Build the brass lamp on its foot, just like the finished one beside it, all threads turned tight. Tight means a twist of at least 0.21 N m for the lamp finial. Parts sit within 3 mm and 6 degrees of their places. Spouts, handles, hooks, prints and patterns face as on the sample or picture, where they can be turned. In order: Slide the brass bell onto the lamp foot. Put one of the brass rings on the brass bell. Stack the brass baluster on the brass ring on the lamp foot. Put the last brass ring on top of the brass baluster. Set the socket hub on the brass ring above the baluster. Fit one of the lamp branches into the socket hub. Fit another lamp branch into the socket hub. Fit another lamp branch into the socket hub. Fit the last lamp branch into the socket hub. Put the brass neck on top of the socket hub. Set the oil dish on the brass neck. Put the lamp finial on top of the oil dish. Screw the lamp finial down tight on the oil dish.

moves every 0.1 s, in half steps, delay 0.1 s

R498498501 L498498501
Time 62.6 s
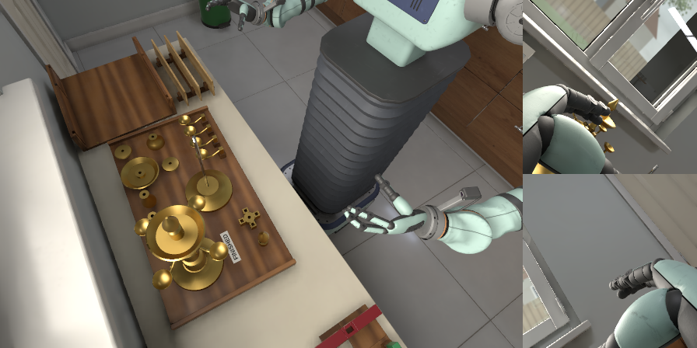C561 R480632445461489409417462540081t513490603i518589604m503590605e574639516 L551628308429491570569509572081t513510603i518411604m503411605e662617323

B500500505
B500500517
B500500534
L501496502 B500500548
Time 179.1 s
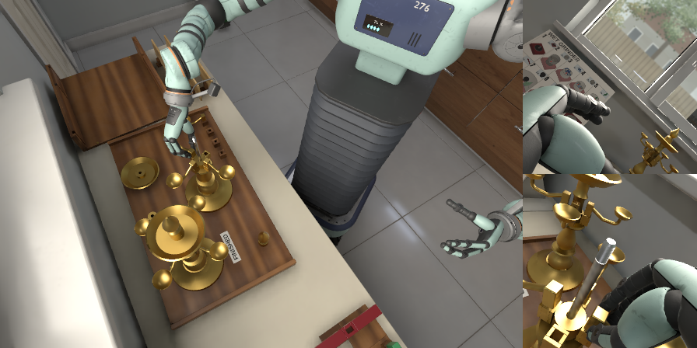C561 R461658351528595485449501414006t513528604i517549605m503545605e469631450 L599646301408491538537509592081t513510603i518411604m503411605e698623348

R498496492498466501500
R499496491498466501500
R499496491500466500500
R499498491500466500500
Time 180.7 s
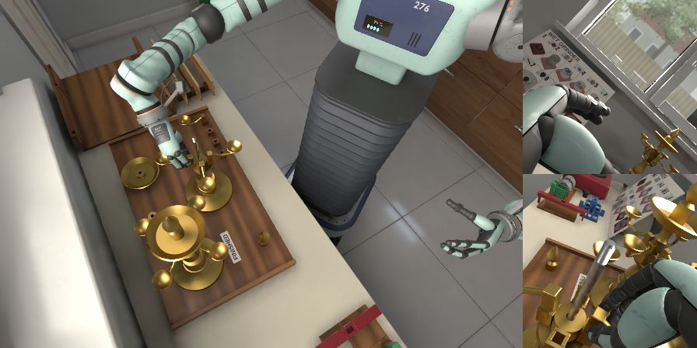C561 R460658346532595507520501402006t513528604i517549605m503545605e469627430 L599646301408491538537509592081t513510603i518411604m503411605e698623348

Rt500504499i500498499m500499499
Rt500499500i500501500m500501500
Rt500499500i500501500m500501500
Rt500498500i500502500m500502500
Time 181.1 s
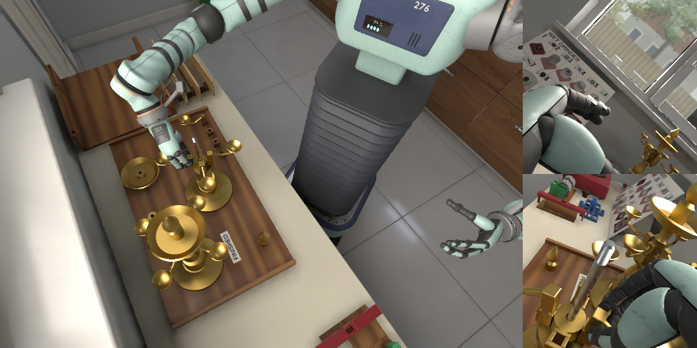C561 R460658346532595507519501402009t512527604i517550605m503546606e469627430 L599646301408491538537509592081t513510603i518411604m503411605e698623348

Rt501498500i500502500m500502500
Rt501497500i500503500m500503500
Ri500501500
Rt500500499
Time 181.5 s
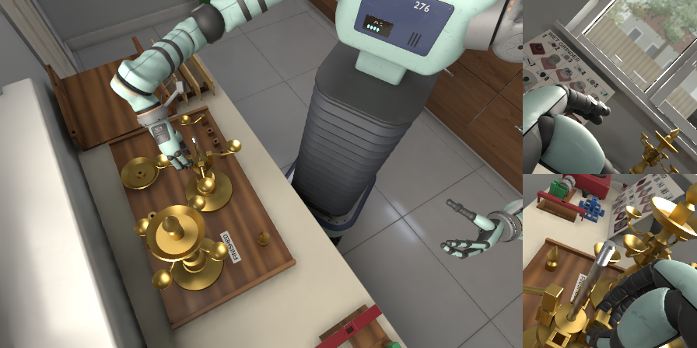C561 R460657346532595507519501402015t513524605i517553605m503549606e469627430 L599646301408491538537509592081t513510603i518411604m503411605e698623348

Rt500501500m500504500
hold
Ri500501500
hold
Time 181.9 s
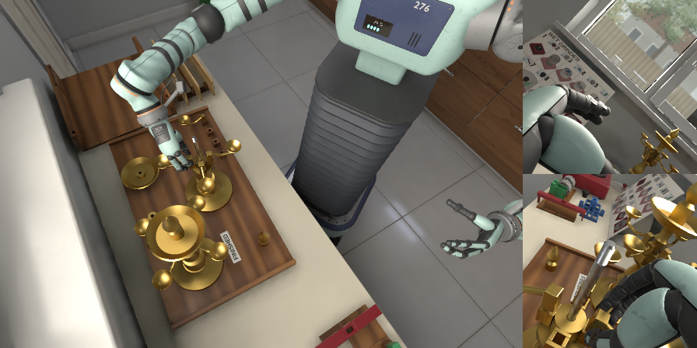C561 R460658346532595507519501402016t513525604i517553605m503553606e469627430 L599646301408491538537509592081t513510603i518411604m503411605e698623348

hold
R497478502t500495500i500506500m501506499
R493458504t500491500i500509500m501509499
R492456519500498500500
R493466539500496500500m500505500
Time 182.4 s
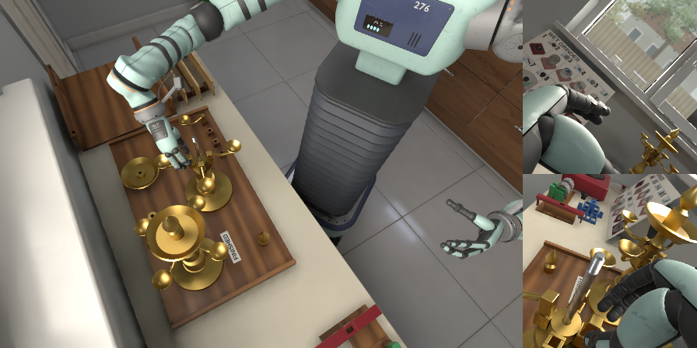C561 R459652346532595507520501402027t513519605i517560605m504559605e468624431 L599646301408491538537509592081t513510603i518411604m503411605e698623348

R491482571501494497500
R489498595500492496500
R488516605501490495500
R489532607501488495500
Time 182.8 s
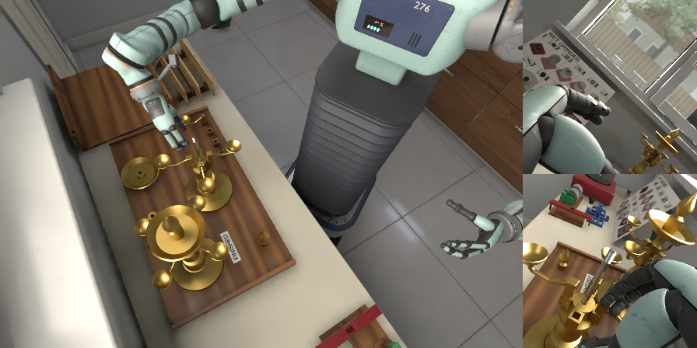C561 R457650362533594509524501403034t513516604i517562605m504563605e466624447 L599646301408491538537509592081t513510603i518411604m503411605e698623348

R491542601501486495500
R492550596503486493500
R495558592504486495500e517522555
R494562587502488496500
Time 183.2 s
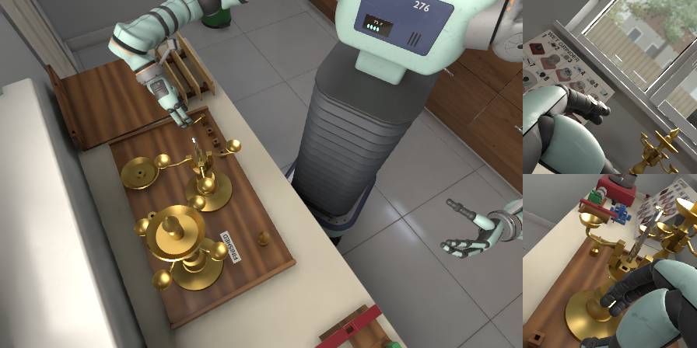C561 R455660384535593513534501406034t513516604i517562605m503563605e468628462 L599646301408491538537509592081t513510603i518411604m503411605e698623347

R495568585501488495500
R496574579503488493500
R498580571504488495500
R501580560503490498500
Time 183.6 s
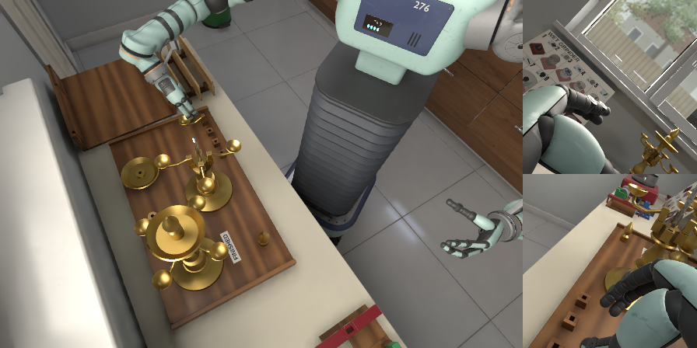C561 R454676402538591517542500409034t513516604i517562605m503563605e473633470 L599646301408491538537509592081t513510603i518411604m503411605e698623347

R505568539502492499500
R508552521
R507528508
hold
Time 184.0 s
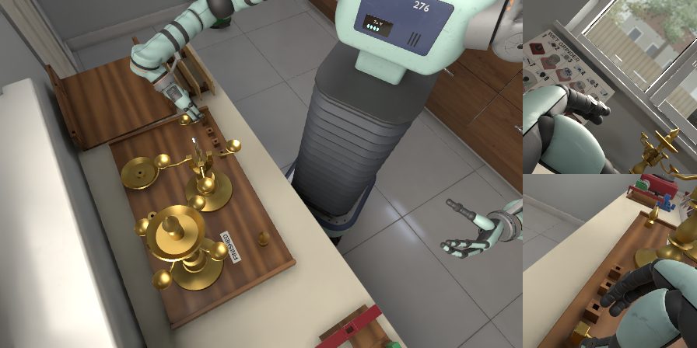C561 R455690409538590520546500411034t513516604i517562605m503563605e476638470 L599646301408491538537509592081t513510603i518411604m503411605e698623347

hold
hold
R504506502t500506500i500496500m500496500
R507516503
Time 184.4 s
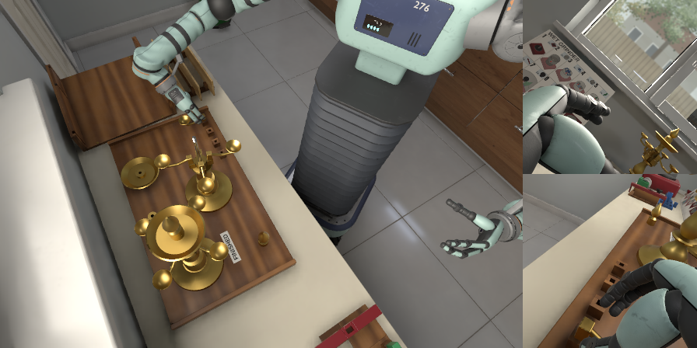C561 R455691409538590520546501411034t513516604i517562605m503563605e476638470 L599646301408491538537509592081t513510603i518411604m503411605e698623347

R507520503i500496500m500496500
R505518501t500505500i500496500m500496500
R505514501t500504500i500496500m500496500
R504510502498500501500t500504500i500496500m500496500
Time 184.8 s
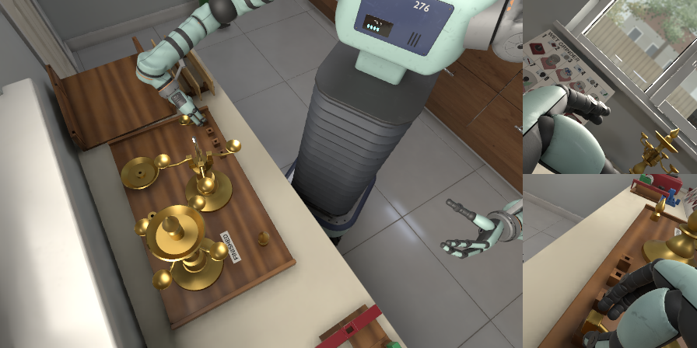C561 R457695410538590520546501411022t513523605i517557605m504557605e477640470 L599646301408491538537509592081t513510603i518411604m503411605e698623347

Rt500504500i500496500m500496500
Rt500504500i500496500m500496500
Rt500504500i500496500m500496500
Rt500499500i500496500m500496500
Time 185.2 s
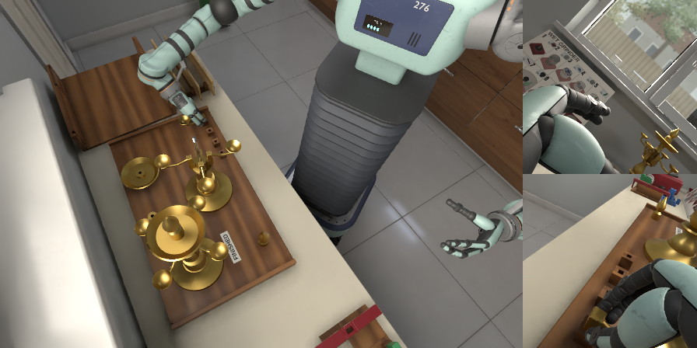C561 R457697410537591520546500411013t513527605i517552605m504552605e477641470 L599646301408491538537509592081t513510603i518411604m503411605e698623347

Ri500495500m500495500
Ri501500500m500495500
Ri500501500m500495500
Rm500495500
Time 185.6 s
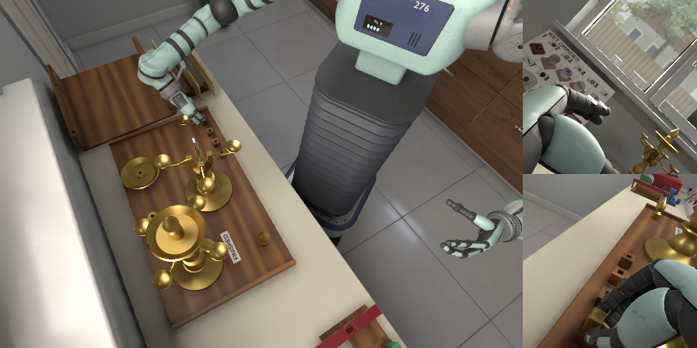C561 R457696410537591520546500411011t513525605i518550606m504547605e477641470 L599646301408491538537509592081t513510603i518411604m503411605e698623347

R501498502t500502500i500499500m500499500
Rt500508498i500495499m500499499
Rt501513496i500491497m500498498
Rt501515495i499490496m500496497
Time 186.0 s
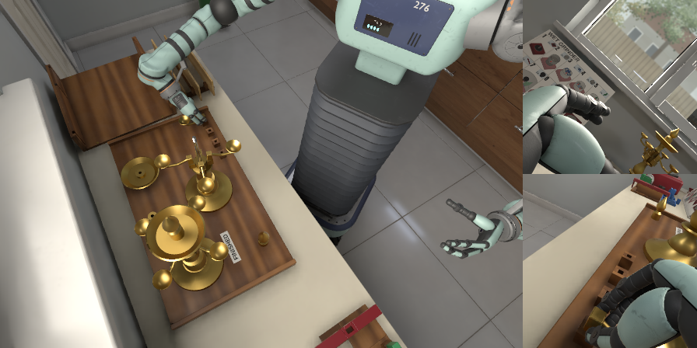C561 R457697410537591520546500411006t513528604i518549605m503545605e477641470 L599646301408491538537509592081t513510603i518411604m503411605e698623347

Rm500495497
Rt501514495i499490496
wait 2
R501482502
R501464502
R502452499500504500500
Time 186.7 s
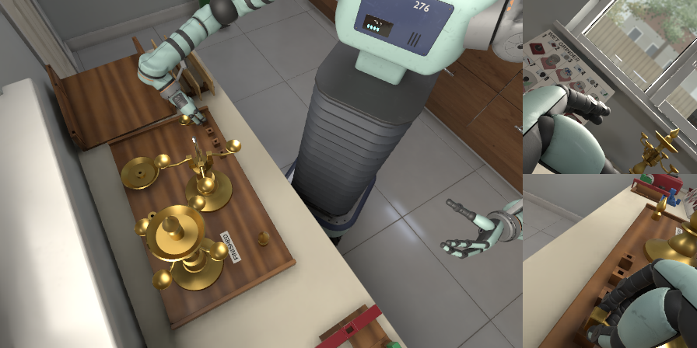C561 R457694410537591520546500411006t513528604i517549605m503545605e477639471 L599646301408491538537509592081t513510603i518411604m503411605e698623347

R502444496500510500500
R503428486502520499500
R505416474502532499500e495472526
R507418465502536499500
